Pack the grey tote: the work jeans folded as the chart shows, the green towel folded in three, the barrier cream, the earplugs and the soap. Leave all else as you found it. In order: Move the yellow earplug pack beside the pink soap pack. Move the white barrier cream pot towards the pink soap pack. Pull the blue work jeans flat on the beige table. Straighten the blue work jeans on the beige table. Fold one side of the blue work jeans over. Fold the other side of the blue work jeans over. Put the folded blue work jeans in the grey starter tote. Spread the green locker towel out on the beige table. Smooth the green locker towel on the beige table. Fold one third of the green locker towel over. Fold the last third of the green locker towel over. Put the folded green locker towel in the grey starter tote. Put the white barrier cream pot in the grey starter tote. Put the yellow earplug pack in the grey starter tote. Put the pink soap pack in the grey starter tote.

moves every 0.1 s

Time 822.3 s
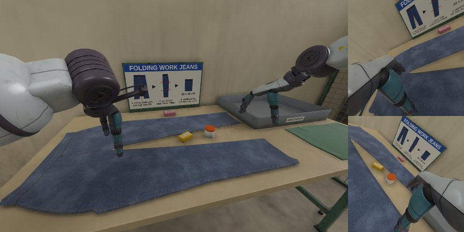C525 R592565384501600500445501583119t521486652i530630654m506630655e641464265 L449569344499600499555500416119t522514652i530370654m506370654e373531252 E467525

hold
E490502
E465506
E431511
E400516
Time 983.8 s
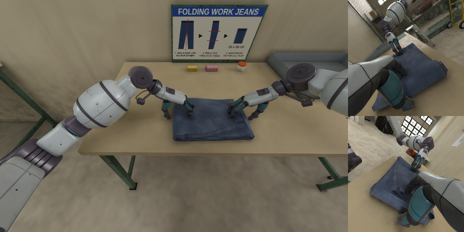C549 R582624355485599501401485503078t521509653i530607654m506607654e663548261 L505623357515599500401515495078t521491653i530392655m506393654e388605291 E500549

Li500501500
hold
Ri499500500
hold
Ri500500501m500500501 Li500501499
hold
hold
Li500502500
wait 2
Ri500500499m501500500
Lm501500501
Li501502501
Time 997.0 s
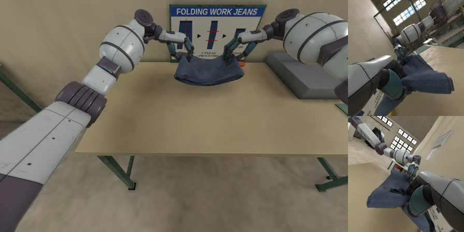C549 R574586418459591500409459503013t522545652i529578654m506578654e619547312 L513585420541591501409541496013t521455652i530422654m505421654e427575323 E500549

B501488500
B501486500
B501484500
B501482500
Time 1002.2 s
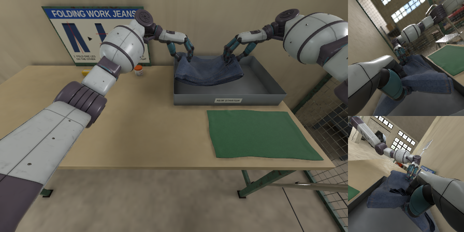C549 R574586418459591500409459503013t522545652i529578654m506578654e618547312 L513585420541591501409541496013t521455652i530422654m505421654e426575323 E500549

B501480499
B501482499
B501483500
B501485501
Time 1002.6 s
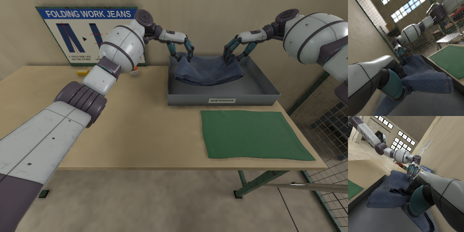C549 R574586418459591500409459503013t522545652i529578654m506578654e619547312 L513585420541591501409541496013t521455652i530422654m505421654e427575323 E500549

B501487500
B501490500
B501491500
B501493500
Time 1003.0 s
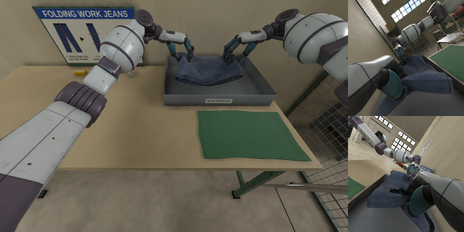C549 R574586418459591500409459503013t522545652i529578654m506578654e619547312 L513585420541591501409541496013t521455652i530422654m505421654e427575323 E500549

B500495500
B500497500
hold
hold
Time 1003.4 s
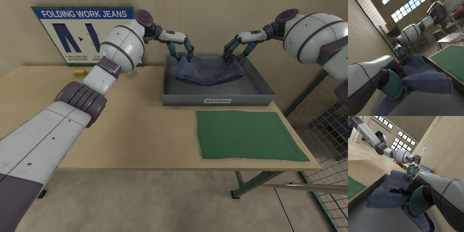C549 R574586418459591500409459503013t522545652i529578654m506578654e619547312 L513585420541591501409541496013t521455652i530422654m505421654e428575323 E500549

hold
hold
hold
R500499499 L500499499
R500502500 L499502500500500501500
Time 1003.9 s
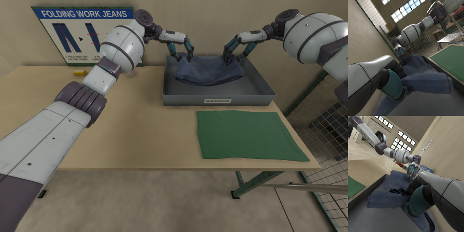C549 R574586418459591500409459503013t522545652i529578654m506578654e619548312 L513585420541591501409541496013t521455652i530422654m505421654e428575323 E500549

R499506500500500499500 L499506500500500502500
R498510501500500498500 L498509500500500503500
R498512501 L498512500500500504500
R498514501500500498500 L498514501500500504500
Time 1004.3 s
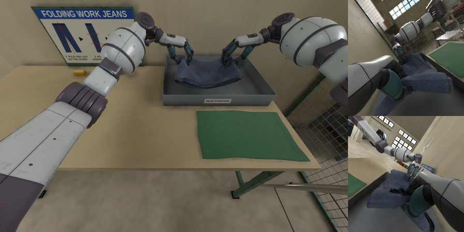C549 R573590419461592500408461503013t522545652i529578654m506578654e618549312 L512589420537593501407537496013t521454652i530422654m505421654e428576323 E500549

R499516500501500498500 L498516501500500504500
R499516500501500497500 L498516501501500505500
R500516500 L498516500501499505500
R499515501500500498500 L498515500500499505500
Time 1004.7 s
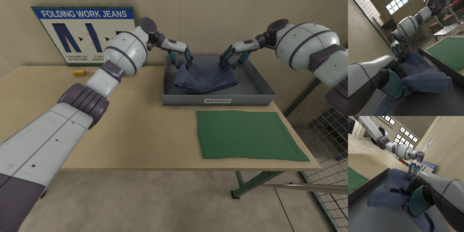C549 R572598419464593501407464503013t522545652i529578654m506578654e617552313 L512598421531595501405531496012t521454652i530422654m505421654e429577323 E500549

R500517500500500497500 L497516500500500505500
R499516500500500497500e498502501 L499516500500500504500
R500516500500500498500e498502501 L499516500500500504500
R500516500500500498500e497504501 L499516500500500504500
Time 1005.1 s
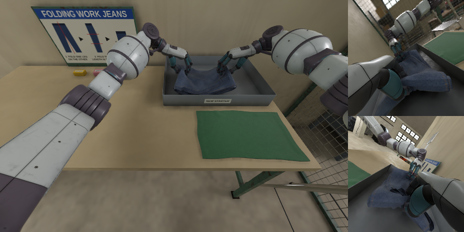C549 R572606419467594500406467503013t522545652i529578654m506578654e616554313 L511605421525597501403525496012t521454652i530422654m505421654e430578323 E500549

R500517500500500497500e497504501 L499516500500500504500
R500516500501500497500 L499517500500500504500
R501515500501500497500 L499517499500500504500
R501514500500500498500 L500515499500500504500
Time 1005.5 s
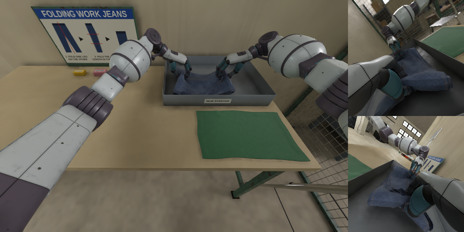C549 R572613420471596501404471502013t522545652i528578654m506578654e615556314 L510612421520598501402520496012t521454652i530423654m505421654e431579322 E500549

R501513500500500498500 L500512499500500503500
R501510499 L500509500500500502500
R500506499 L499507500500500502500
R500502500500500499500 L500503500
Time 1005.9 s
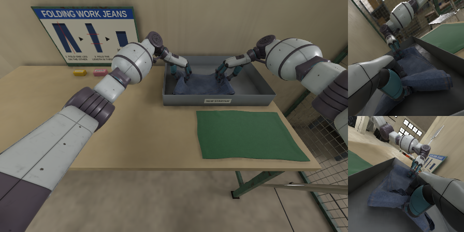C549 R572617420472596501404472502013t522545652i528578654m506578654e614558314 L510616421518598500402518496012t521454652i530423654m505422654e432580322 E500549

hold
hold
hold
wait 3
R500500500 L499501500
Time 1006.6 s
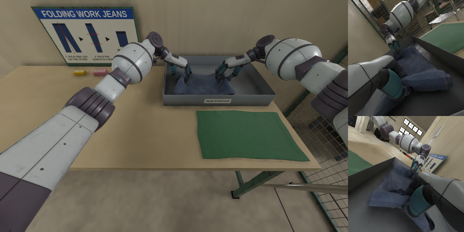C549 R572618420472596501404472502013t522545652i528578654m506578654e613558314 L511616421518598500402518496012t521454652i530423654m505422654e433580322 E500549

R500502500 L499503500
R500504500 L499505500
R500505500 L499505500
R501505500 L499505500
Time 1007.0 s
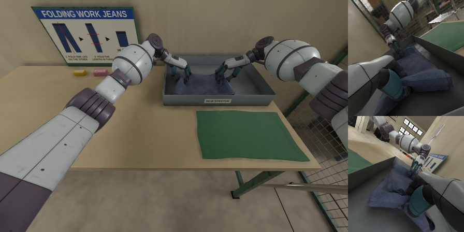C549 R572619420472596501404472502013t522545652i528578654m506578654e613559314 L510618422518598500402518496012t521454652i530423654m505422654e433581322 E500549

R501504500 L499505500
R500504500 L499505500501499501500
R500505500 L500505500
R500505500 L499506500e497500500
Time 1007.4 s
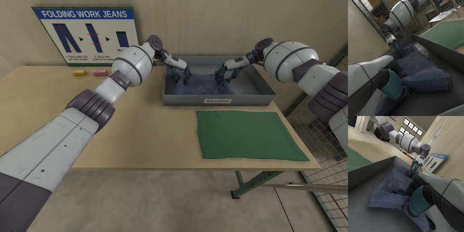C549 R572621420472596501404472502013t522545652i528577654m506578654e612560315 L510620422517598502402517495012t521455652i530423654m505422654e432582322 E500549

R500505500 L499507500
R500505500 L499507500
hold
hold
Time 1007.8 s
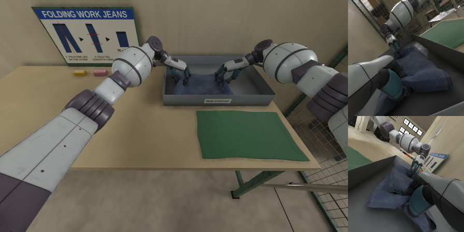C549 R572622420472596501404472502013t522545652i528577654m506578654e612561315 L510621422517598502402518495012t521455652i530423654m505422654e432582322 E500549

R500500501 L500500501
hold
hold
L500503500
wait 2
